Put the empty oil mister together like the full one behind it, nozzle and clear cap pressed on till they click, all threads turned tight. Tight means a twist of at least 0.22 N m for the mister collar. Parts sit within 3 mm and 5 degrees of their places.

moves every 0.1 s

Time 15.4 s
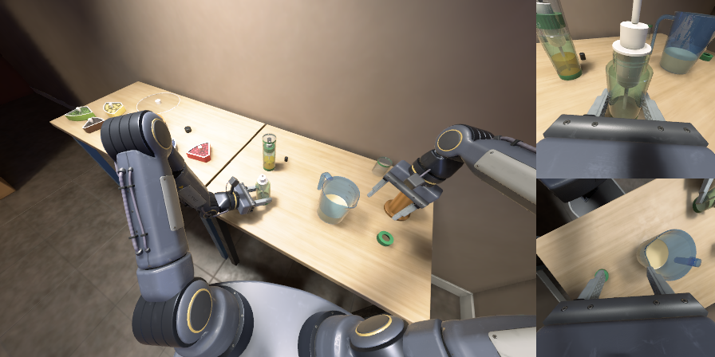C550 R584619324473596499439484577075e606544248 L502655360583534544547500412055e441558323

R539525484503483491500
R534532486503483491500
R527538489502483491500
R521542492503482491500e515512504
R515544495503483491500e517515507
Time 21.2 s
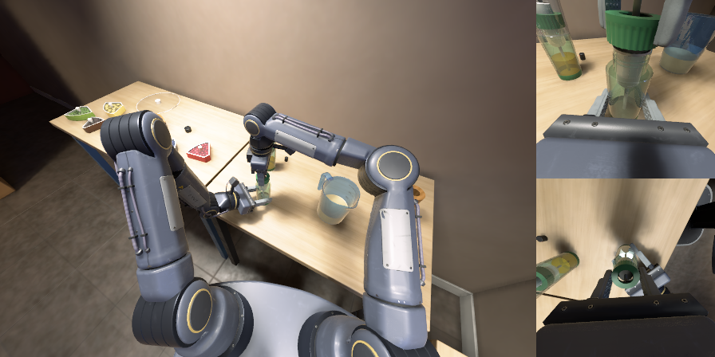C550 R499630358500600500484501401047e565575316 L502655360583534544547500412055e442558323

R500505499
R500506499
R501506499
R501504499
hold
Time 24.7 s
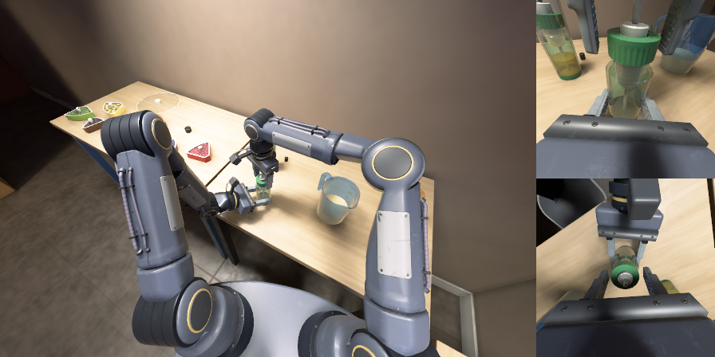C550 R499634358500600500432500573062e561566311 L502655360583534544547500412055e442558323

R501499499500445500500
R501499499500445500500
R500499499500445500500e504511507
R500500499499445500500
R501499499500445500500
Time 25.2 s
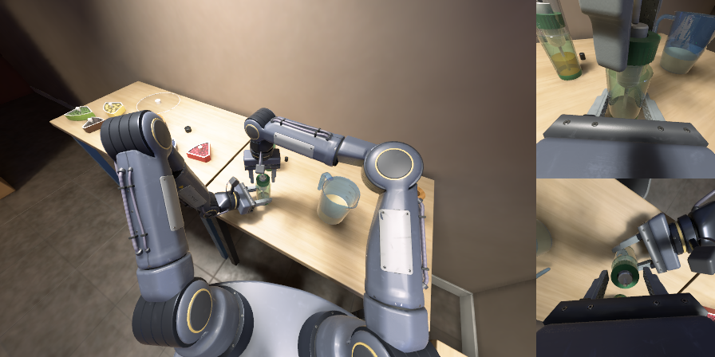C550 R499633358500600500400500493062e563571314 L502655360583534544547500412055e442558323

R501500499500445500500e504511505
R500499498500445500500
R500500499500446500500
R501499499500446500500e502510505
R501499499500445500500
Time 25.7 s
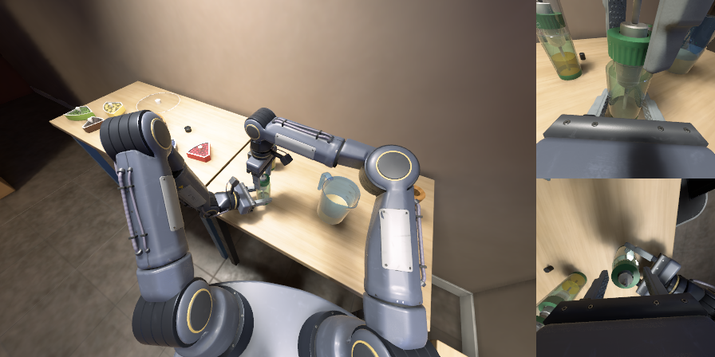C550 R499633358500600500458500409062e565575317 L502655360583534544547500412055e442558322

R500499499500444500500
R500500499500445500500e501510505
R501500499500445500500
R501499499500446500500
R500499498500445500500e500509504
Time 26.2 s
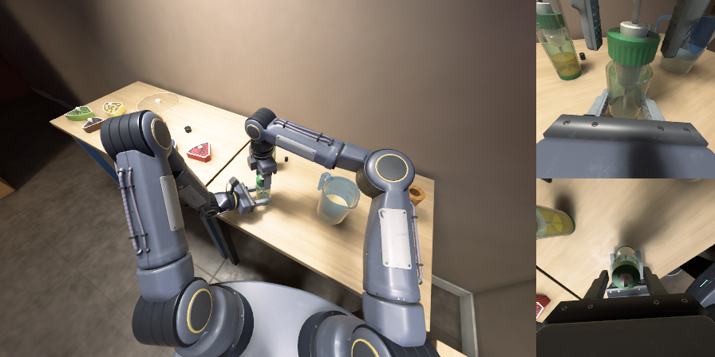C550 R499633358500600500552500415062e566579318 L502655360583534544547500412055e442558322

R500499499500445500500
R501500499500446500500e501510504
R501500499500445500500
R500500499500444501500
R500499499500445501500e500508503
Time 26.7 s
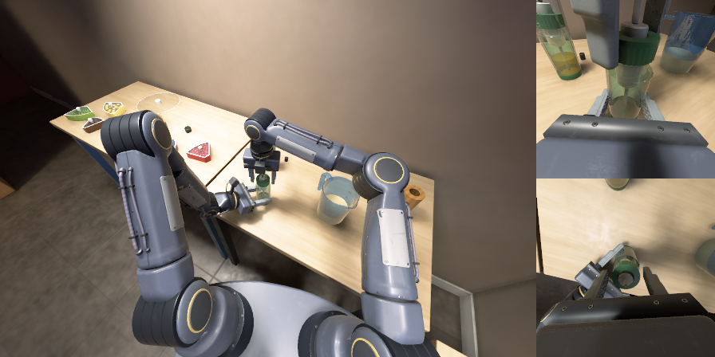C550 R499634358500600500600500496062e566584320 L502655360583534544547500412055e442558323

R501499499500448500473
R501499499500462500500
R500499499501478500500
R500499499501492500500
hold
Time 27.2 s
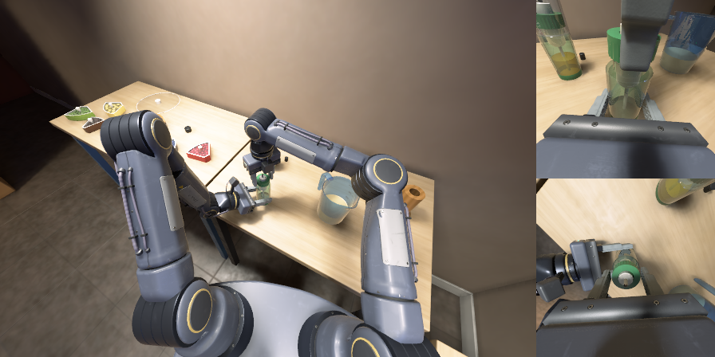C550 R499634358500600500586500550054e566585321 L502655360583534544547500412055e442558322

hold
hold
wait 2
R501499499500513500505e499502501
R501499499500528500500
R501500499500543500500
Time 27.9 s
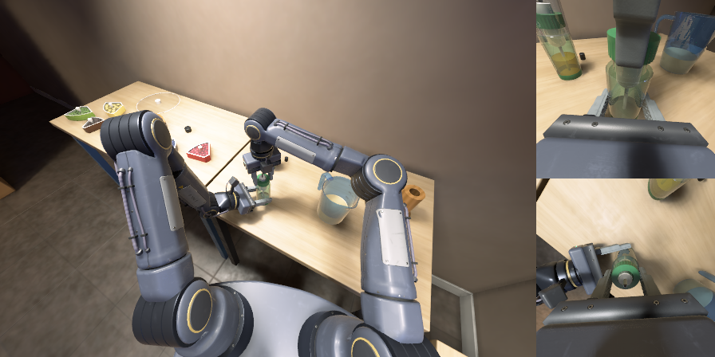C550 R499633358501600500592499540047e566585321 L502655360583534544547500412055e442558322

R500500498500551500500e500495498
R500500498500556500500
R500500499500557500500e499495498
R500500499500557500500
R500500499500558500500e500494497
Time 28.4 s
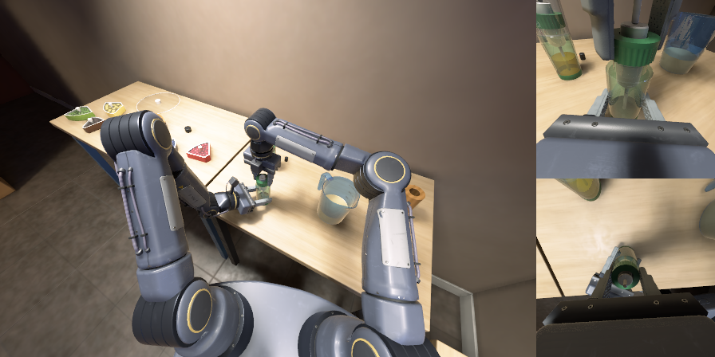C550 R499634358501600500582499442047e566581319 L502655360583534544547500412055e442558323

R500500499501557500500
R500500499501558500500e499494497
R500500499501558500500
R500500499500557501500
R500500499501557501500e499492497
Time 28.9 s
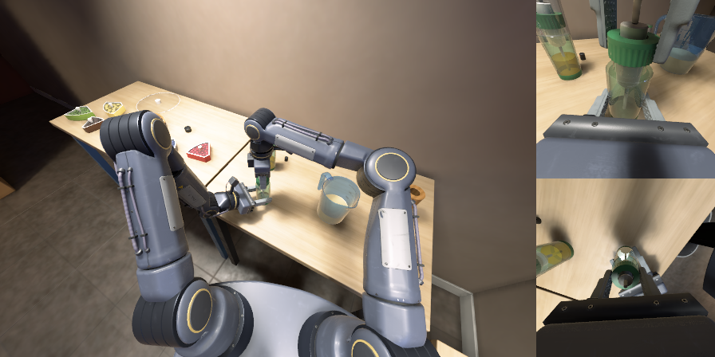C550 R499634358501600500504500400047e565577317 L502655360583534544547500412055e442558322

R500500499501558500500
R500500499500558500500
R500500499500557500500e497493497
R500500499501557500500
R500500499500556500500
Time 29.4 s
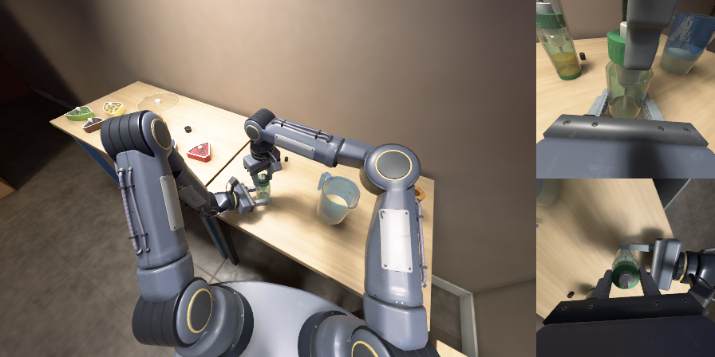C550 R499634358500600500412500453047e564573315 L502655360583534544547500412055e442558323

R500500499500557500500e496493496
R500500499500557500500
R501500499500557500500
R501500499500558500500e495491495
R501500499501557500500
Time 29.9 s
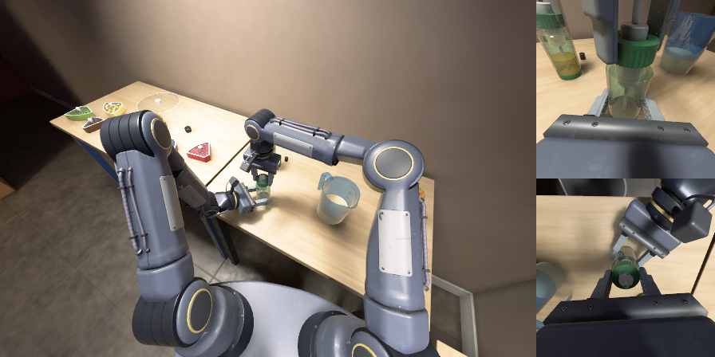C550 R499634358500600500413500549047e562568313 L502655360583534544547500412055e442558323

R501500499500557500500
R501500499500557500500e494493496
R500500499500556499500
R501500499500548499500
R501500499500537500515
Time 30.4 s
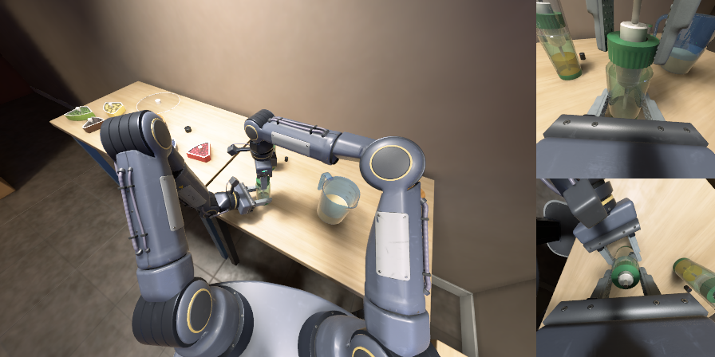C550 R499634358500600500492500600047e559563309 L502655360583534544547500412055e442558323

R501500499500521500500
R501500499500508500500
hold
R500499499500498500500
R500499499500486500500
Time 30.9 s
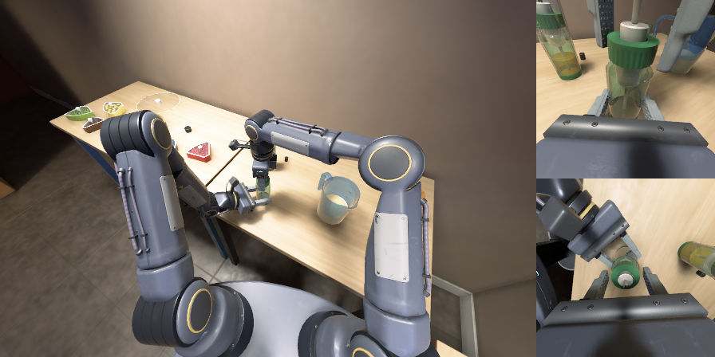C550 R499634358500600500510500600062e558562309 L502655360583535544547500412055e442558322

R500499499500472500500e505507505
R501499499500458500500
R501499498500450500500
R501500498500444500500e507511507
R500500499500443500500
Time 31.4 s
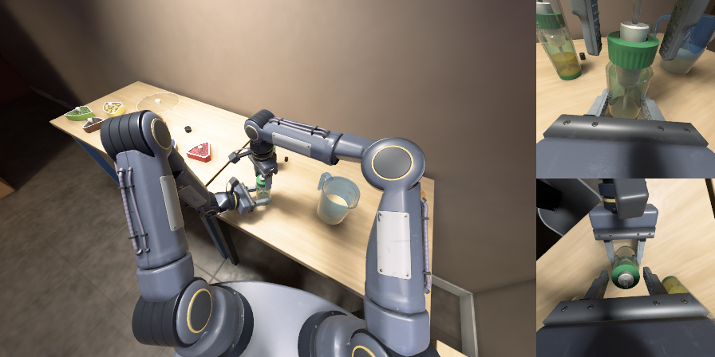C550 R499634358500600500440500580062e561566311 L502655360583535544547500412055e442558323

R501500500500443500500
R500499499500443500500e505511507
R501499498500444500500
R501499499500443500500
R501499499500442500500e504512506
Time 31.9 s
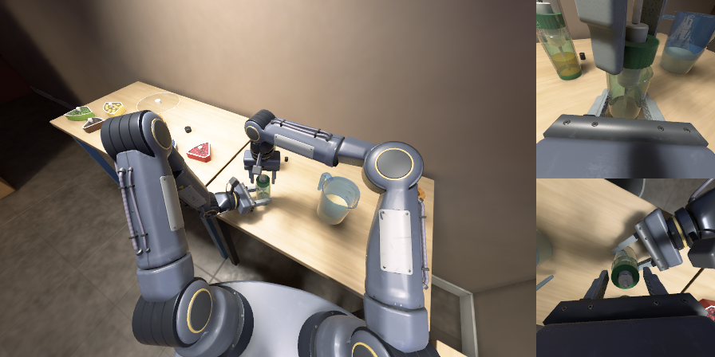C550 R499634358500600500400500503062e563570314 L502655360583535544547500412055e442558323

R501500499500442500500
R500500499500444500500
R500499499500443500500e502511506
R500499499500442500500
R501500499500442500500
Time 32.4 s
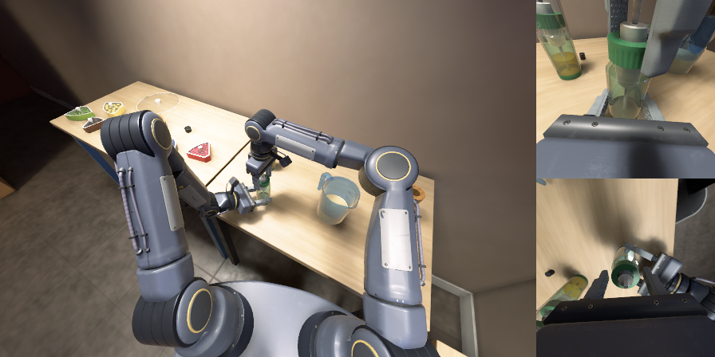C550 R499634358500600500454500411062e565576317 L502655360583535544547500412055e442558323

R500500499500444500500e501510504
R501500499500443500500
R501499499500443500500e502511504
R500499498500442500500
R500499499500442500500
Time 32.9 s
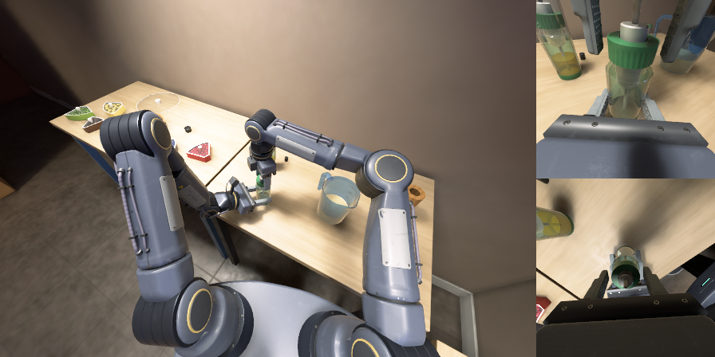C550 R499634358500600500551499414062e566580319 L502655360583535544547500412055e442558322

R501499499501443500500e501509504
R501499499501443500500
R501500499500442500500
R500499499500444500500e500508503
R500500499500447500473
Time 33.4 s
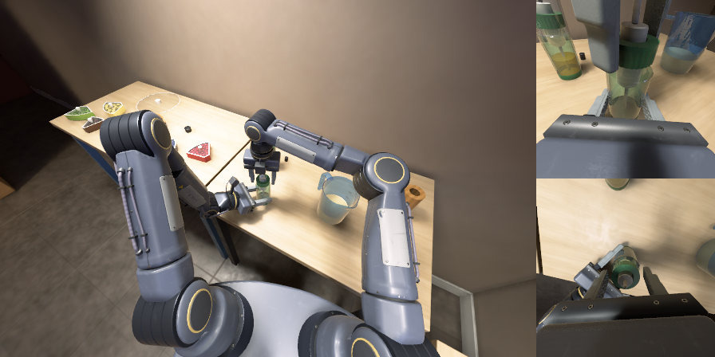C550 R499634358500600500600500496062e566584320 L502655360583535544547500412055e442558322

R500500499500460500500
R501499499500479500500
R501499499500491500500
hold
R500499499
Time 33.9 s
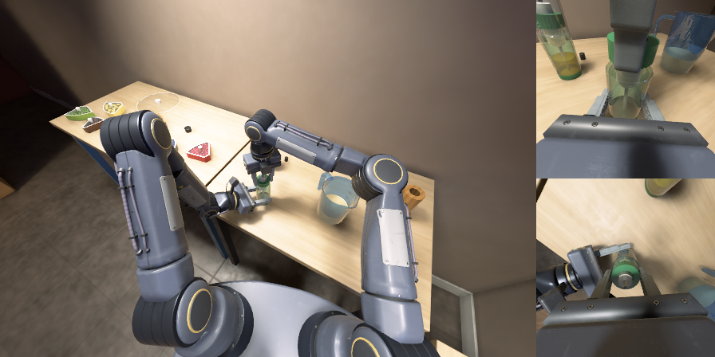C550 R499634358500600500594500535047e566585321 L502655360583535544547500412055e442558322

hold
hold
hold
R500499499500514500506e500501500
R500499499500529500500
R500499499500542500500e501497498
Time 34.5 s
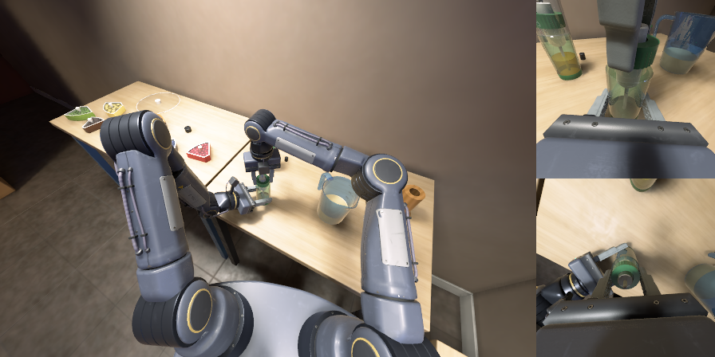C550 R499635358501600500600499509047e566585321 L502655360583534544547500412055e442558322

R501500498501551501500
R501500498501555500500e501495498
R500500499500558500500
R500500499500557500500
R500500499500557501500e500493497
